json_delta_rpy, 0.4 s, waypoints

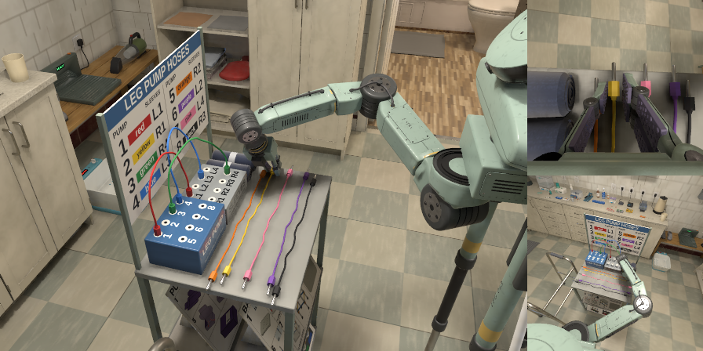R 692 -260 25, -20 -48 -85, -98 9 17, 21. Camera 479 859 858, 17 -78 -60, -98 -20 -1

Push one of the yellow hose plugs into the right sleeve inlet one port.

{"arm": {"position": {"x": -0.2, "y": 0.7, "z": -0.2}, "rotation": {"roll": 0.0, "pitch": 0.0, "yaw": 0.3}, "grip": 0.10}}
